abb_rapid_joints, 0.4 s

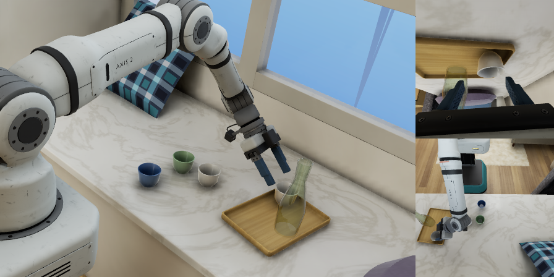R joints -5 74 62 -57 59 127, 750 -96 532, 8 -71 -70, 99 10 1, 75. Torso joints 292. Camera -260 -594 1222, 70 52 -49, 65 -74 15
MoveAbsJ [-5.3,74.5,62.5,-56.6,58.7,127.5], vmax, fine, tool0;
g_MoveTo 74.9;
Set_torso [292.3];

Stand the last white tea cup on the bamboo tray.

MoveAbsJ [-8.5,64.7,75.8,-41.7,48.6,122.4], vmax, fine, tool0;
g_MoveTo 88.9;
